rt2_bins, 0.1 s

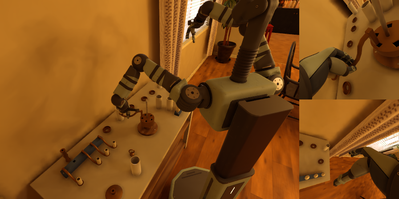R 554 -12 1331, 0 0 -100, 100 0 0, 81, tips 13 -11 103, 20 89 104, 5 90 105, -9 34 55. L 368 478 919, -1 -1 -100, -99 16 0, 7, tips 12 -28 104, 20 -48 105, 5 -48 105, -8 -37 47. Base. Camera -432 515 1642, 78 -18 -60, -25 -97 -2

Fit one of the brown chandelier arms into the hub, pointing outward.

0 128 128 128 128 128 128 0 128 128 128 128 128 128 128 128 128 128 128 128 129 127 125 130 128 126 255 128 128 128 128 128 128 128 128 128 128 128 128 128 128 128
